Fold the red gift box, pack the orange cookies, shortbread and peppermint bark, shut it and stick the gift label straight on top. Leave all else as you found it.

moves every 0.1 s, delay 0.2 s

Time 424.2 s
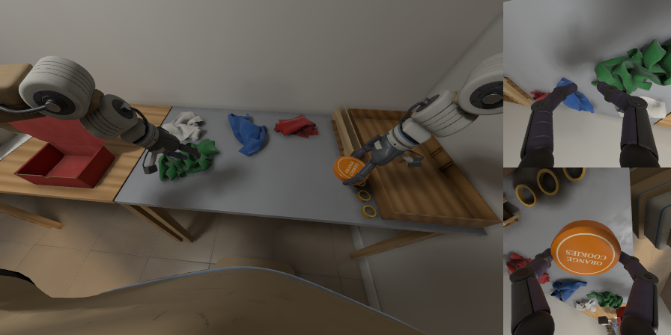C555 R580606325477596515447500415095t500442646i500553647e625530270 L453604339533589532406527522030t500524646i500477646e381530296 E507554

hold
hold
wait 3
B500504500
B500510500
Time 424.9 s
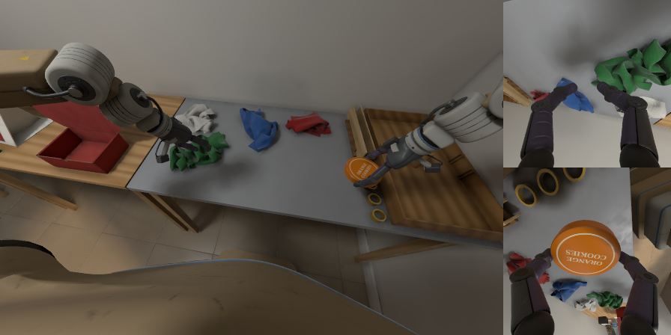C555 R584606321477596516443500418095t500442646i500553647e627530264 L458604341534589530407527526030t500524646i500477646e384529302 E510555

B499516500
B499522500
B499528500
B499534500
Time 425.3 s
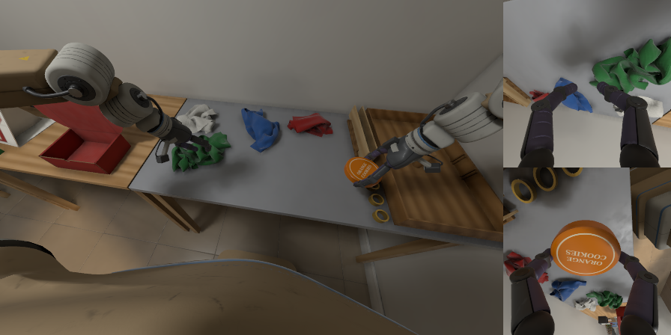C555 R584606321477596516443500418095t500442646i500553647e626530264 L457604341534589530407526526030t500524646i500477646e384529302 E510555

B499540500
B498546500
B498549500
B498554501
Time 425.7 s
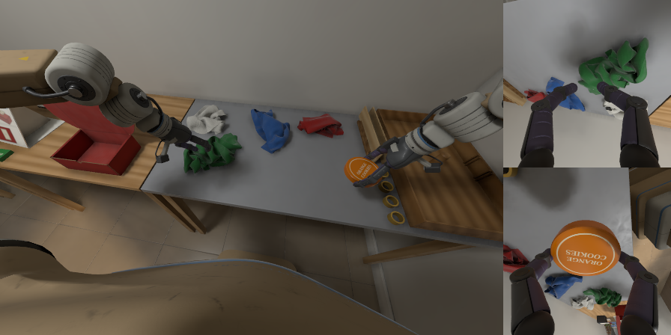C555 R584606321477596516443500418095t500442646i500553647e626530265 L457604341534589530407526526030t500524646i500477646e384529302 E510555

B498559501
B497564500
B497567500
B497571500
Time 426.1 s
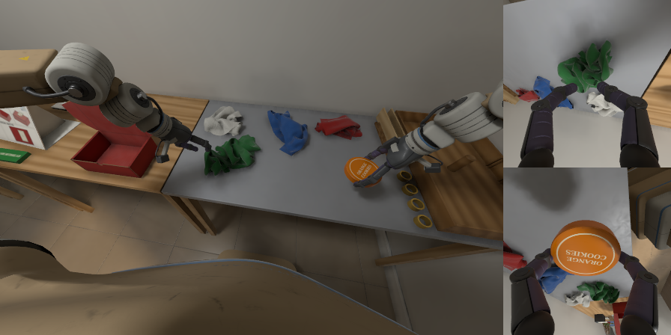C555 R584606321477596516443500418095t500442646i500553647e626530265 L458604341534589530407526526030t500524646i500477646e384529302 E510555

B498573501
B498575501
B497576500
B497579500
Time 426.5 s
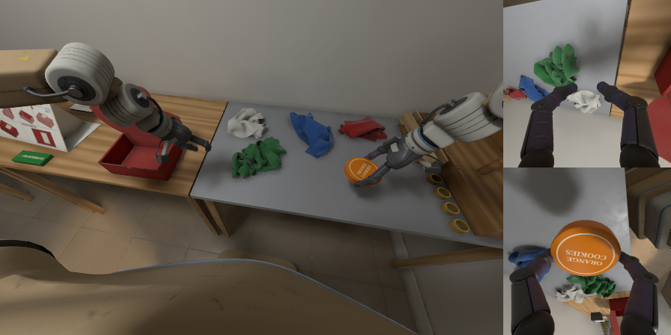C555 R584606321477596516443500418095t500442646i500553647e627530265 L458604341534589530407527526030t500524646i500477646e384529302 E510555

B497580500
B497578501
B497577501
B497577500
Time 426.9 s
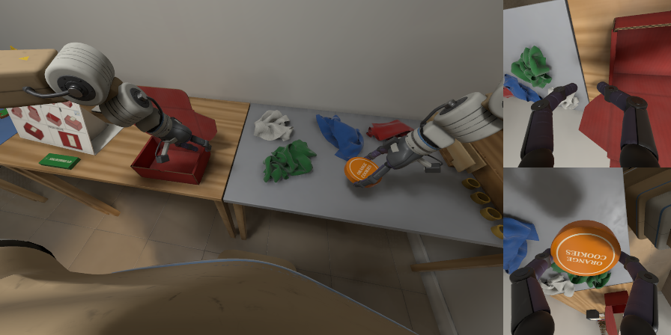C555 R584606321477596516443500418095t500442646i500553647e627530265 L458604341534589530407527526030t500524646i500477646e384529302 E510555

B497577500
B497575500
B497573501
B498569501
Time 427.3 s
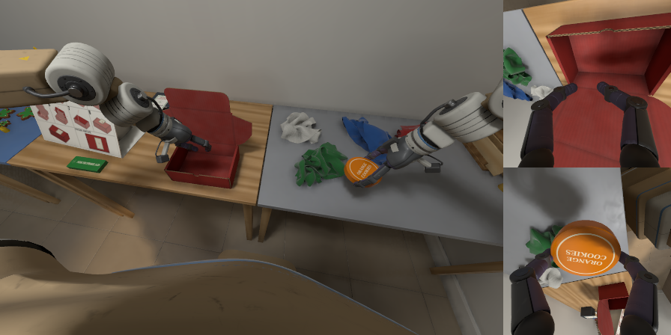C555 R584606321477596516443500418095t500442646i500553647e627530264 L458604341534589530407527526030t500524646i500477646e384529302 E510555

B498568500
B498562500
B498560500
B498556500
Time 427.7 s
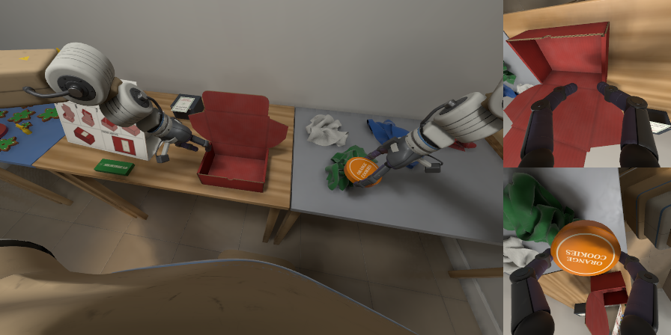C555 R584606321477596516443500418095t500442646i500553647e627530264 L458604341534589530407527526030t500524646i500477646e385529302 E510555

B498550500
B498544501
B498539501
B499534500
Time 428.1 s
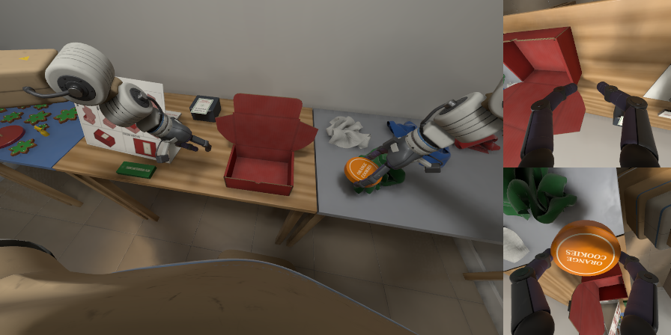C555 R584606321478596516443500418095t500442646i500553647e628530264 L458604341534589530407527526030t500524646i500477646e385529302 E510555

B499528500
B499522500
B499516500
B500510500
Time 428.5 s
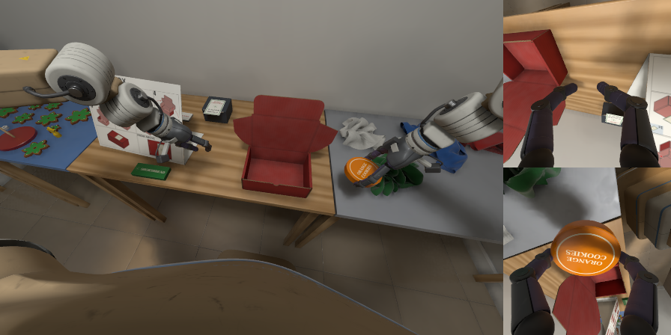C555 R584606321477596516443500418095t500442646i500553647e627530264 L458604341534589530407527526030t500524646i500477646e385529302 E510555

hold
hold
hold
hold
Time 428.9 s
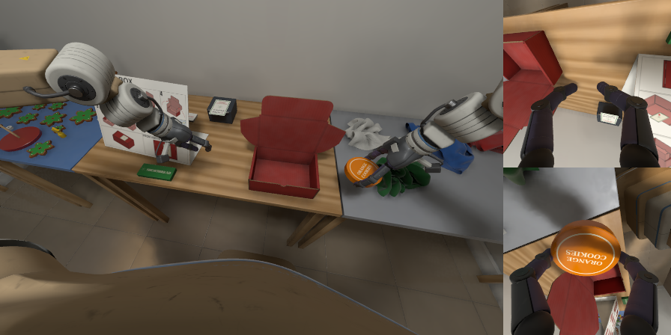C555 R584606321477596516443500418095t500442646i500553647e627530264 L458604341534589530407527526030t500524646i500477646e385529302 E510555

hold
R496498500 L497499499t500502500i500498500
R482499504 L487500499500503501500t500513500i500486500
R465500508 L474502500501507502500t500518500i500482500
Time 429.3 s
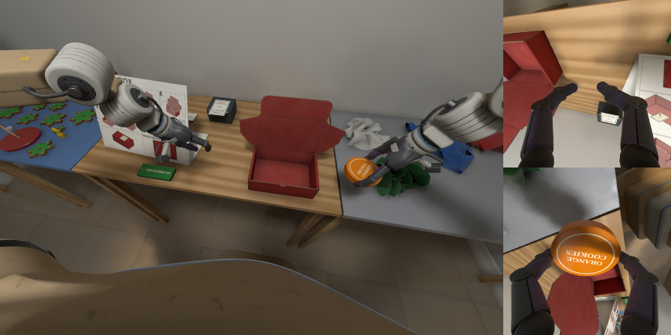C555 R584606321477596516443500418095t500442646i500553647e627530265 L458604341534589530407527526030t500524646i500477646e384529302 E510555

R451501512 L462503501502517504500
R443501515 L455504501503527506500
R441501516 L453504501504533507500
R440501516 L452505501504535507500
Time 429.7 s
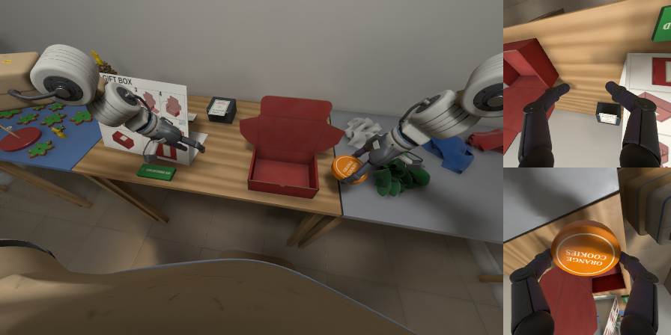C555 R572607324477596516443500418095t500442646i500553647e620530272 L449605342535590527410523537060t500539646i500462647e378531296 E510555

R442501515 L453504501504534506500
R444504515 L453504501505534505500
R448516514e450507521 L453505501505535504500
R457529513 L455507501505535503500e503495505
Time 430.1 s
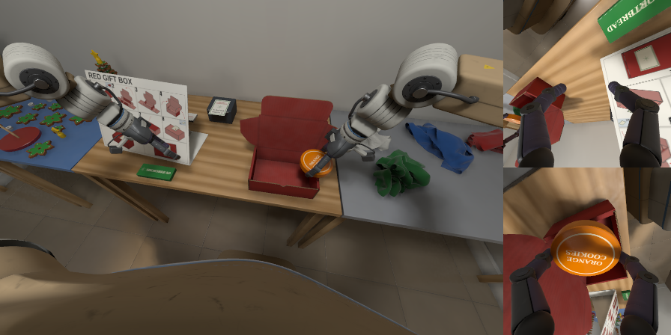C555 R548608331478596515443500418095t500442646i500553647e603531285 L430607342537592515436514575066t500542646i500459646e372532289 E510555

R474541510 L459513501505535502500e511496513
R490548506 L463520502506535501500e513499519
R500545503 L475529500505533500500
R503537501 L488533500505528500500
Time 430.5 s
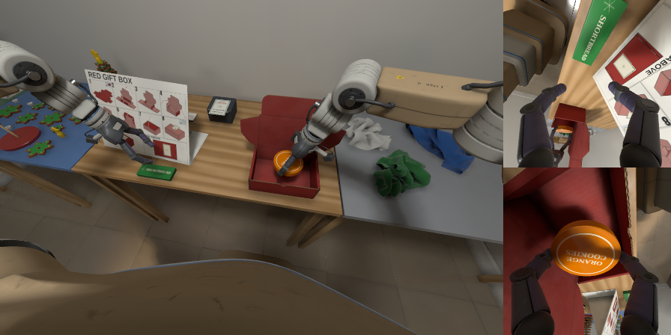C555 R530619337478596515443499418095t500442646i500553647e585537292 L411611343539592503478506597066t500542646i500459646e373531289 E510555

R503527500 L496533499503517500500
R502517499 L500527498502506501500
R501508498 L501515497501501501500
Rt500513501i500481500
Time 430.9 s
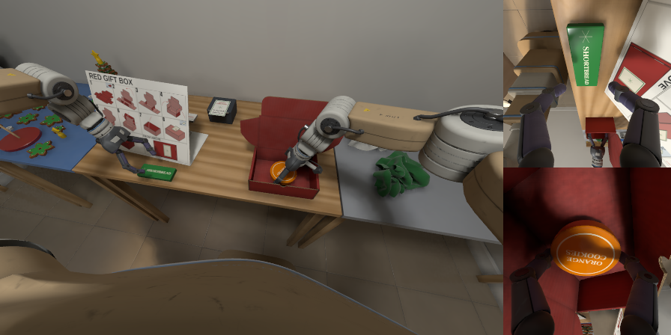C555 R530636339477596515443500418095t500442646i500553647e581547292 L404625343539592493516501599066t500542646i500459646e379535297 E510555

Rt500504500i500494500 L501498499
Rt500499500i500501500
Rt500497500i500503500
Rt500495500i500505500
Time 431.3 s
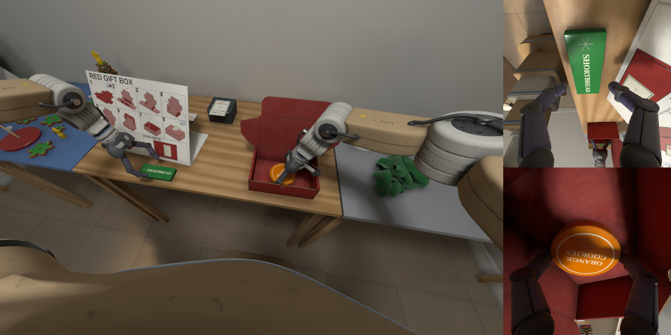C555 R530638339477596516443500418095t500441646i500553647e581549292 L404629343539592493517500598066t500542646i500459646e380537297 E510555

Rt500492500i500510500
Rt500496500
Rt500499500i500505500
hold
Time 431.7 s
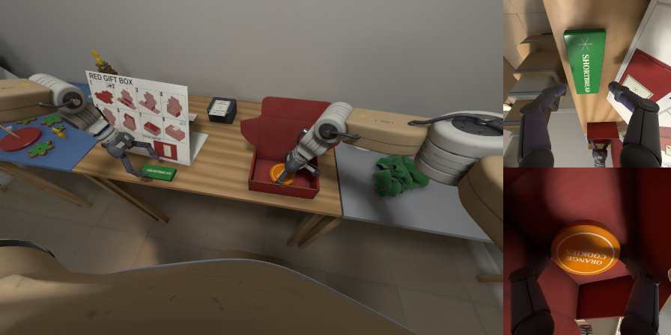C555 R530638339477596516443500418107t500436646i500559647e581549292 L404629343539592493517500599066t500542646i500459646e380537297 E510555

Rt500501500
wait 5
R501499498
hold
hold
hold
R501482497 L501511499
R501464496 L502523499
R501450496 L502525498
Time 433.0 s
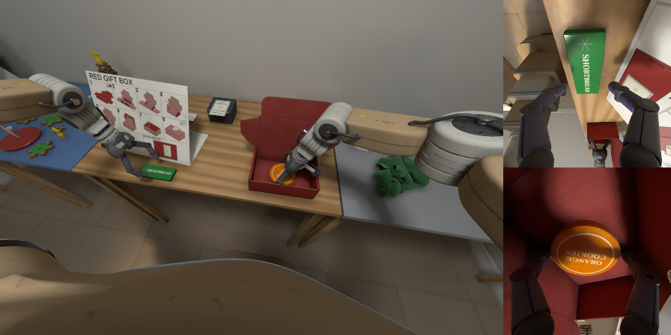C555 R530638338477596516443500418113t500435646i500564647e581549292 L404629343539592493517500599066t500542646i500459646e380537297 E510555

R502444496500501500500 L501519498t500494500i500506500
R508443492499506501500 L501510498t500488500i500512500
R518446488498514504500t500506500i500494500 Lt500488500i500512500
R532455483497526507500t500512500i500488500e540480485 Lt500495499i500509499
